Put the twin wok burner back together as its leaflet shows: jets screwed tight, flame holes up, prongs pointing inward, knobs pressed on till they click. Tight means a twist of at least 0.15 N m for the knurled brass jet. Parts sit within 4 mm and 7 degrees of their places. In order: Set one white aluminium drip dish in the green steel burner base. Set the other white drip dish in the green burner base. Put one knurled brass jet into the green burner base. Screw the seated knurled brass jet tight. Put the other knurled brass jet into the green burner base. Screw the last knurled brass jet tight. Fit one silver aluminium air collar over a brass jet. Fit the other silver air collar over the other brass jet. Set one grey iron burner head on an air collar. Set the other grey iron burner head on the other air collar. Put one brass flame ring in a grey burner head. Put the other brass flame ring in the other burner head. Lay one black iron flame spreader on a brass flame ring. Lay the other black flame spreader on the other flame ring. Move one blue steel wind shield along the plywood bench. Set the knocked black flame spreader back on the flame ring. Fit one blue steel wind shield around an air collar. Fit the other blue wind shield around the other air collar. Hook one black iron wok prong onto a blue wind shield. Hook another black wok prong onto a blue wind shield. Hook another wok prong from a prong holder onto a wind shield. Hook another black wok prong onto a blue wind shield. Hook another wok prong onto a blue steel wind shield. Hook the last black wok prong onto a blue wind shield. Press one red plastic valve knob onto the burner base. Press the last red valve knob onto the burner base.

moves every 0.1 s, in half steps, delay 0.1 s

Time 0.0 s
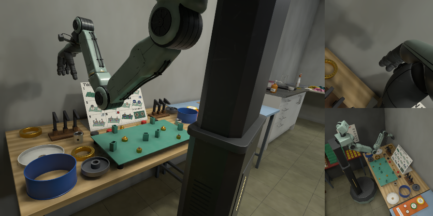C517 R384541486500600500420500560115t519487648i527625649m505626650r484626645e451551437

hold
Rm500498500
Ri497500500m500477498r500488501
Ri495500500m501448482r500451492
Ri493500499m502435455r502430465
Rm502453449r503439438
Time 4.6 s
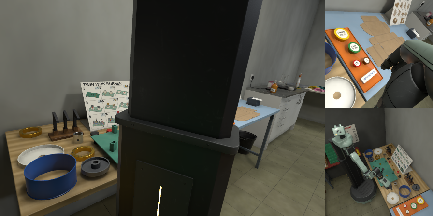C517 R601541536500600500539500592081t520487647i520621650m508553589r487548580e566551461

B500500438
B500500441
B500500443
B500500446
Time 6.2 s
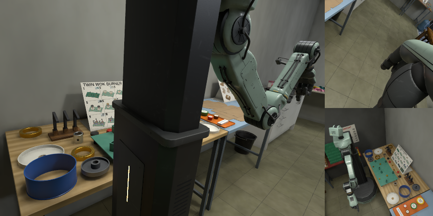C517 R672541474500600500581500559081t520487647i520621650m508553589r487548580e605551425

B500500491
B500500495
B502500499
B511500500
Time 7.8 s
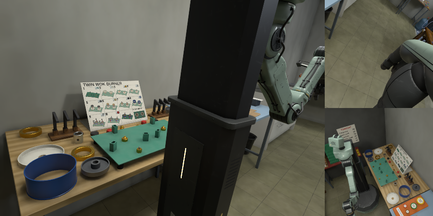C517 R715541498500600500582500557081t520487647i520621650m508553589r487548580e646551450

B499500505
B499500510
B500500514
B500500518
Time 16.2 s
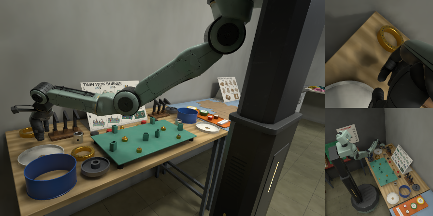C517 R369613443510599490434514574006t522538629i524574631m508553590r487549580e473550423

R494550504
R497558503
R499550502
R500530500
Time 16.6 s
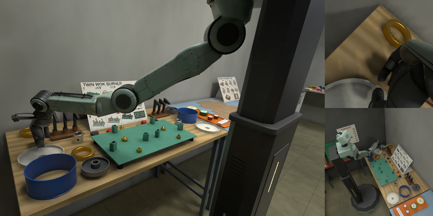C517 R369623443510599490434514574006t522539629i524574631m508553590r487549580e471547423

hold
hold
Rt500502500i500499500
Rt500505500i500496500
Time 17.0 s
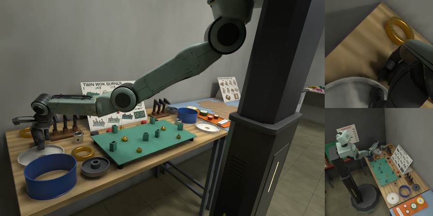C517 R368625443509599490434514574005t522539629i524574630m508553590r487549580e470546423

hold
Rt500504500i500496501
Rt500498500i500496501
Ri500496500
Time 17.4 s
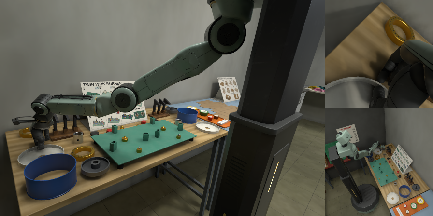C517 R368625443509599490434514574000t522543629i524570630m508553590r487549580e470546423

Ri500495500
Ri500495500
Rt500503499i500499499
Rt502511496i502492495m500500497r500500498
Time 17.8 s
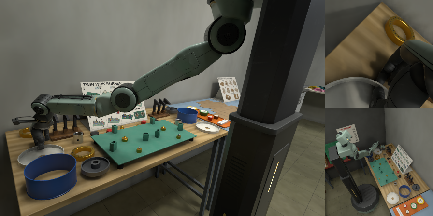C517 R368625443509599490434514574000t522541628i525564631m508552590r487549580e470546423

Rt503520491i504485490m500499496r500500496
Rt504523487i505480486
Rm500500496r500500496
Rt503522488i505480486m500500496r500500497
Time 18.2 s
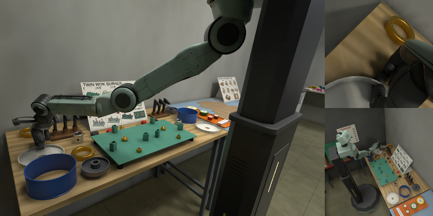C517 R368625443509599490434514574000t523546627i525563629m508552586r487549576e470546423

R500496500m500500496r500500497
R502470501i505480486m500500496r500501497
R504440502
R508418506500502500500i505479484m500500496r500501497
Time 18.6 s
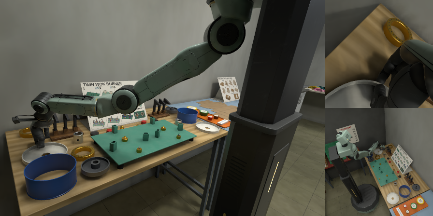C517 R369621443509599490434513574000t522546627i525563630m508552581r487549572e472548423

R514406508
R525404513498504499500m500501497r500501497
R540410519
R555428528497506497500
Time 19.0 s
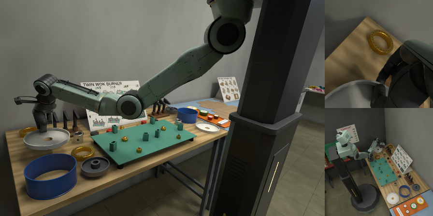C517 R373602445507599490436512576000t522547627i525563630m508553577r487550569e476553423

R572446535497508497500m500501499r500501499
R587468542499510497500
R594488545499510497500
R596500546498510495500
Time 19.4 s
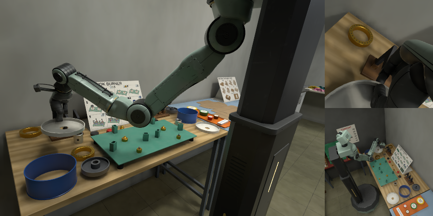C517 R390592453506599490441512580000t522547627i525563630m508554576r487551568e485561426

R597504548498512495500
R597506548499512497500
R598506547499512497500
R598504547499512497500
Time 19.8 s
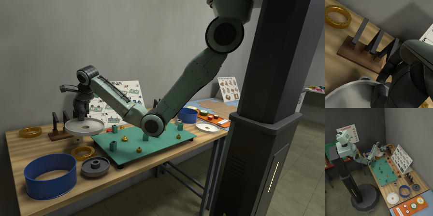C517 R411593464505599489448512584000t522547627i525563630m508554576r487551568e500571428

R597506548499510497500
R599506549498510495500
R598506547498512495500
R598506547499512497500
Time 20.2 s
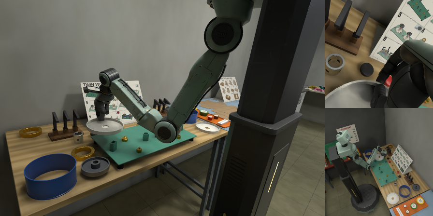C517 R432595474505599488455513588000t522547627i525563630m508554576r487551568e515578430

R598510547499510497500
R587514542499510497500
R570520535499508497500
R547516522499506497500
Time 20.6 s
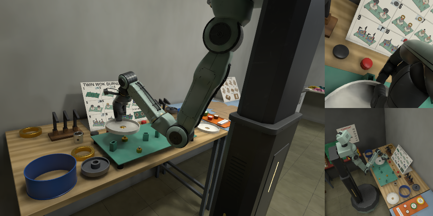C517 R452598483504599487462513592000t522547627i525563630m508554576r487551568e528582429

R519506511
R503500503
hold
hold
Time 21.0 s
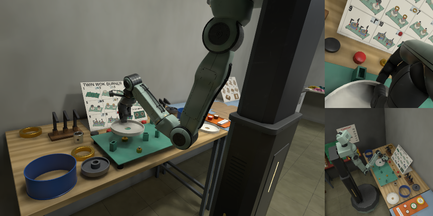C517 R456600485504599487464514592000t522547627i525563630m508554576r487551568e532583428

R491508492
R480520485
R485532489
R495540496
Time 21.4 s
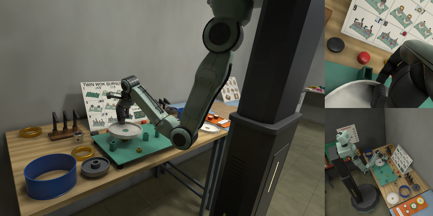C517 R454603483505599487464513592000t522547627i525563630m508554576r487551568e532583427

R502536501
R503526499
R498522499
R496512498
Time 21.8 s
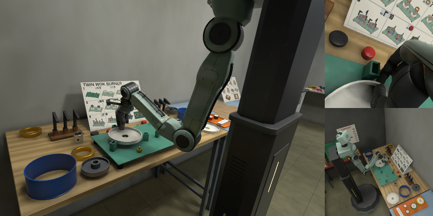C517 R454610483505599487464514592000t522547627i525563630m508554576r487551568e535584426

hold
R498500499
R498506499
R498512499
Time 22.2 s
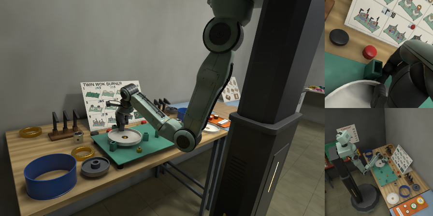C517 R454612483504599487464513592000t522547627i525563630m508554576r487551568e536584425

R498516499
R498516499
R498512499
hold
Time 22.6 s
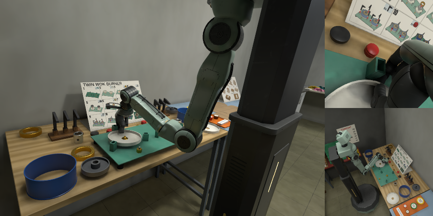C517 R454615483504599487464514592000t522547627i525563630m508554576r487551568e536584425

hold
hold
R500500500t502511494i502489493
Rt500499500i500499500
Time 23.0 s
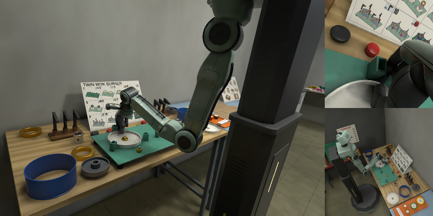C517 R454616483504599487464513592000t522547627i525563630m508554576r487551568e537584425

Ri499500500
Ri498501500
Rt500500499
Rt500500499i500501499
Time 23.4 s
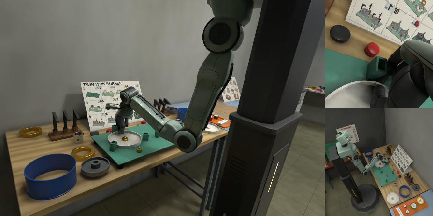C517 R454616483505599487464514592000t522545628i525565631m508554576r487551568e537584425

Rt500495500i499505499m500500501r500500501
R498500499t500491501i498510499m500499506r500498505
Rt500493501i498511500m500498509r500499506
Rt501497500i499509500m500498509r500499506
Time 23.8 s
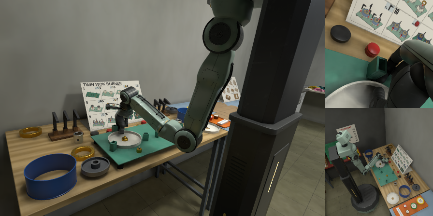C517 R453616483505599487464514592005t522539628i524572630m508553579r487550570e536584425

Rt501501500i500502500m500500507r500499506
Ri500498500m500501505r500499505
Ri500497501r500499504
Ri500498501
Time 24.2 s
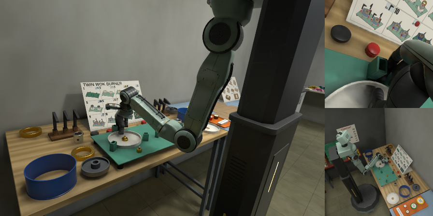C517 R454616483505599487464514592007t522538628i524576630m508553588r487549578e536584425

hold
Ri500499500r500500501
R504486502
R508460506i500499500
R523440517
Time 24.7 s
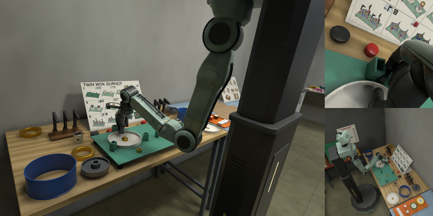C517 R454613484505599487464514592006t523538628i524574631m508553589r487549580e536584425

R547436531500502500500
R568444545
R579460554500502500500
R584474558501504498500
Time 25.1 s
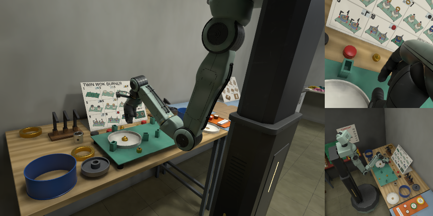C517 R466600491504599487465514593006t523538628i524574631m508553589r487549580e536584427

R586484557
R588492558501504498500
R588496558501504498500
R590498559501504498500
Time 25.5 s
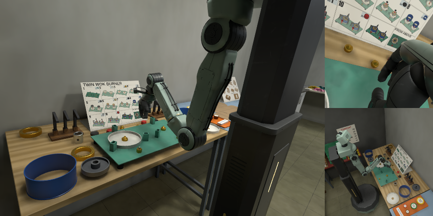C517 R485597504504599487467514594006t523538628i524574631m508553589r487549580e541584428

R589498560501504498500
R588498560
R588500558501504498500
R588500558
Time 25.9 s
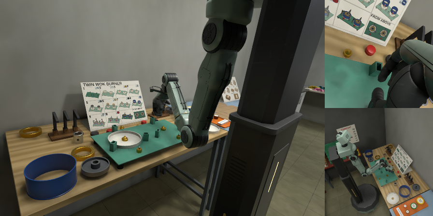C517 R505597517503599486469514594006t523538628i524574631m508553589r487549580e544584432

R588498558501504498500
R588498558501504498500
R586500557501504498500
R588498560
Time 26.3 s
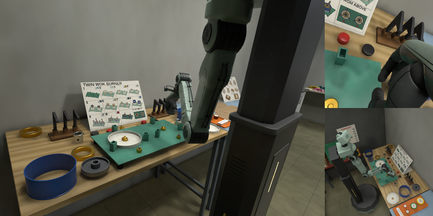C517 R525597530503599486472514595006t523538628i524574631m508553589r487549580e547583439

R588498560501504498500
R588498558
R588498558503504499500
R588498558
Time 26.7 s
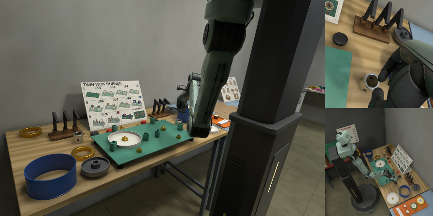C517 R545596543503599486474514595006t523538628i524574631m508553589r487549580e551580449

R588498558501504498500
R588500560
R586504559501504498500
R586510557
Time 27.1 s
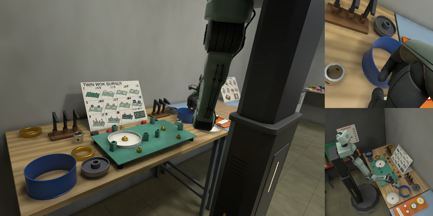C517 R564597557503599485476515596006t523538628i524574631m508553589r487549580e559575460

R586514557503504499500
R583526555
R576544550503504497500
R559556539
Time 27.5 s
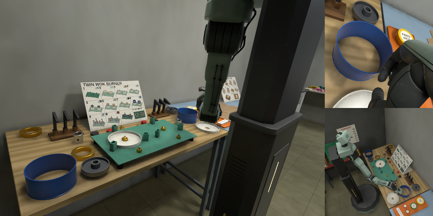C517 R584601569503599485479515597006t523538628i524574631m508553589r487549580e567568471

R535562524
R515550511
R501524503
hold
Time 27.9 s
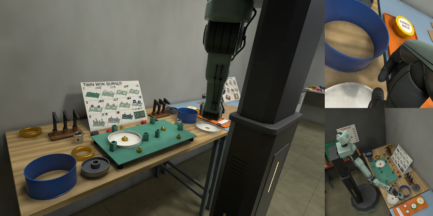C517 R591613574503599486480514597006t523538628i524574631m508553589r487549580e571565474

R498500499
R498500499500500500500
R500508500
R500522500
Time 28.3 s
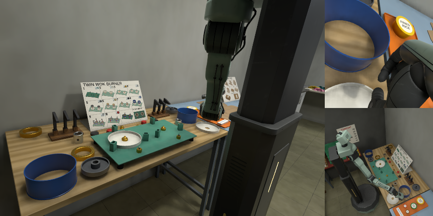C517 R591613574503599487480514597006t523538628i524574631m508553589r487549580e571566473

R500534500
R500544500
R500544500500502500500
R501536498
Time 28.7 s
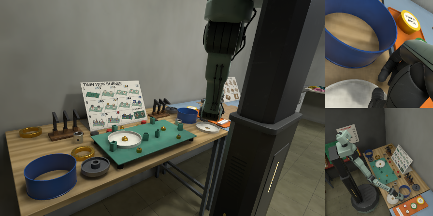C517 R591621574503599486480514597006t523538628i524574631m508553589r487549580e571566473

R500522500
R500510500
Ri500501501
Ri500502501
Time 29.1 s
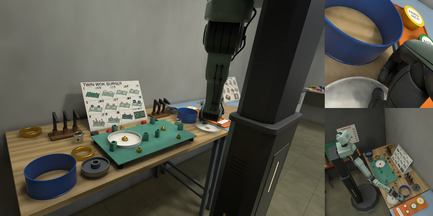C517 R591625574503599487481514597005t523538628i524573630m508553589r487549580e571566473

hold
Rt500503500i500498501
Rt500505500i500496501
hold
Rt499504500i500496500
Ri501496501
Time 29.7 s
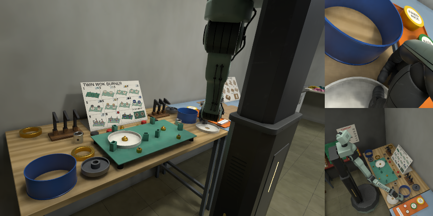C517 R591625574503599487481514597000t523542628i524570630m508553589r487549580e571566472

Rt500498501i501496501
Ri500496501
Rt501501500i500499499
Rt502512495i502490494m500500498r500500497
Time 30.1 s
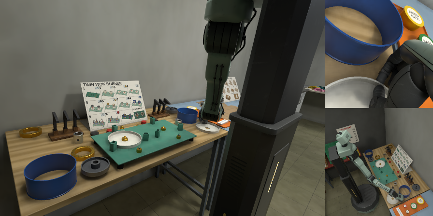C517 R591625574503599487481514597000t522543628i525565631m508553589r487549580e571566472

Rt503521489i504483488m500500496r500500496
Rt503523486i504479485
Rt503522487m500500496r500500497
Rm500500496r500500497
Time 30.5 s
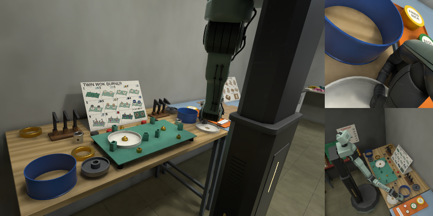C517 R591625574503599487481514597000t522546627i525564630m508553586r487549576e571567472

Rm500500496r500500497
Rm500500496r500500497
R501496498m500500496r500501497
R501484498e501480503
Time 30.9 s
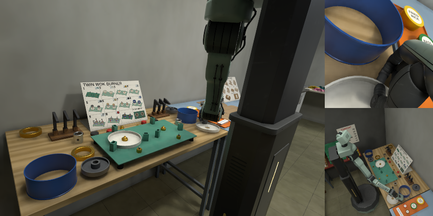C517 R591625574503599487481513597000t522547627i525564630m508553581r487549573e571567472

R500466500m500500497r500501497e501462503
R499452502e500454504
R500452500i505479484m500501498r500501498e500456504
R500462500e501462503
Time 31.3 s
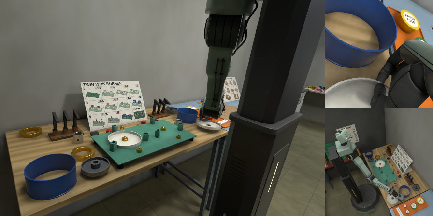C517 R591619574503599487481513597000t522547627i525564630m508553577r487550569e571561472

R500480500r500502499e501478503
hold
hold
hold
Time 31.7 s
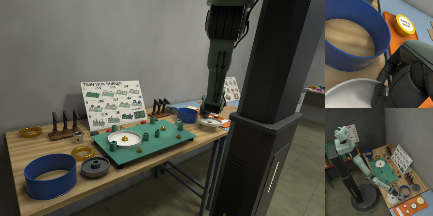C517 R591614574503599487481513597000t522547627i525564630m508554576r487552568e571556472

hold
R492470494498496499500
R481444489498492499500
R458434475497486501500
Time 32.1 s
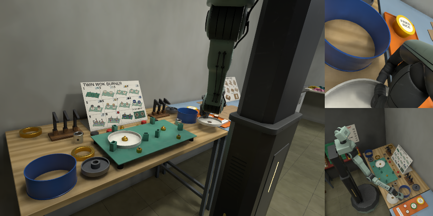C517 R590612573503599487479513597000t522547627i525564630m508554576r487552568e570556472

R435440459496478500500
R417452449496472498500
R410466446497468501500
R406478444497466501500
